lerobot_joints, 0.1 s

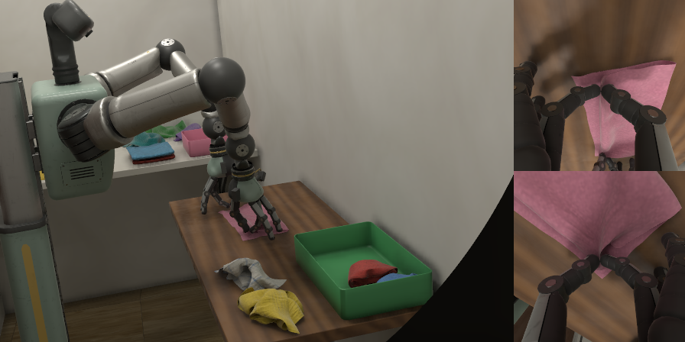R joints 114 35 -126 121 -55 5 -143, 454 -146 26, 3 11 -99, 70 -71 -5, 0, tips 0 -9 145, 23 78 145, 0 8 146, -23 78 145. L joints 109 25 -119 116 -59 4 -11, 459 74 28, 4 -10 -99, 98 -17 6, 0, tips 0 12 144, 23 -78 145, 0 -6 144, -23 -77 145. Torso joints 648. Base. Camera -3 -1859 686, 27 92 -27, 95 -30 -9
{"right_j1.pos": 113.8, "right_j2.pos": 34.9, "right_j3.pos": -126.4, "right_j4.pos": 121.0, "right_j5.pos": -55.1, "right_j6.pos": 4.6, "right_j7.pos": -142.5, "right_grip.pos": 0, "right_thumb_x.pos": 0.0, "right_thumb_y.pos": -8.7, "right_thumb_z.pos": 145.4, "right_index_x.pos": 23.0, "right_index_y.pos": 77.8, "right_index_z.pos": 145.0, "right_middle_x.pos": 0.0, "right_middle_y.pos": 8.5, "right_middle_z.pos": 146.4, "right_ring_x.pos": -23.0, "right_ring_y.pos": 77.9, "right_ring_z.pos": 145.3, "left_j1.pos": 109.0, "left_j2.pos": 25.0, "left_j3.pos": -118.6, "left_j4.pos": 116.3, "left_j5.pos": -58.5, "left_j6.pos": 4.2, "left_j7.pos": -10.7, "left_grip.pos": 0, "left_thumb_x.pos": 0.0, "left_thumb_y.pos": 11.5, "left_thumb_z.pos": 143.7, "left_index_x.pos": 23.0, "left_index_y.pos": -78.3, "left_index_z.pos": 145.1, "left_middle_x.pos": 0.0, "left_middle_y.pos": -5.9, "left_middle_z.pos": 144.2, "left_ring_x.pos": -23.0, "left_ring_y.pos": -77.3, "left_ring_z.pos": 144.8, "t1.pos": 647.8, "forward.pos": 0.0, "left.pos": 0.0, "turn_left.pos": 0.0}

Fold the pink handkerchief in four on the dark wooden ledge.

{"right_j1.pos": 113.9, "right_j2.pos": 34.9, "right_j3.pos": -126.4, "right_j4.pos": 121.0, "right_j5.pos": -55.1, "right_j6.pos": 4.6, "right_j7.pos": -142.5, "right_grip.pos": 0, "right_thumb_x.pos": 0.0, "right_thumb_y.pos": -4.2, "right_thumb_z.pos": 142.9, "right_index_x.pos": 23.0, "right_index_y.pos": 89.3, "right_index_z.pos": 139.0, "right_middle_x.pos": 0.0, "right_middle_y.pos": 2.0, "right_middle_z.pos": 143.5, "right_ring_x.pos": -23.0, "right_ring_y.pos": 87.9, "right_ring_z.pos": 139.8, "left_j1.pos": 109.0, "left_j2.pos": 25.0, "left_j3.pos": -118.6, "left_j4.pos": 116.4, "left_j5.pos": -58.5, "left_j6.pos": 4.2, "left_j7.pos": -10.6, "left_grip.pos": 0, "left_thumb_x.pos": 0.0, "left_thumb_y.pos": 7.2, "left_thumb_z.pos": 142.5, "left_index_x.pos": 23.0, "left_index_y.pos": -77.9, "left_index_z.pos": 145.2, "left_middle_x.pos": 0.0, "left_middle_y.pos": 1.0, "left_middle_z.pos": 141.8, "left_ring_x.pos": -23.0, "left_ring_y.pos": -77.4, "left_ring_z.pos": 144.8, "t1.pos": 647.8, "forward.pos": 0.1, "left.pos": 0.1, "turn_left.pos": 0.0}
